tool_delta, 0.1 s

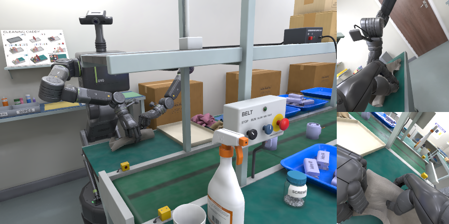R -191 445 1097, 6 100 4, 61 0 -79, 23, tips 16 26 124, 24 64 125, 7 65 125, -10 43 56, -22 42 51. L -172 438 1197, -34 88 -32, 64 47 60, 0, tips 15 -39 125, 24 -46 124, 8 -49 126, -11 -43 56, -22 -42 51. Base. Camera 461, -1 27 96, 100 5 0

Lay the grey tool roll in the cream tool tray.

R500500501500500500485t500513497i499496499m500495499r500500500l500500500 L501500499t500501498i501489502m498492498r500502506l501501504 B500500500
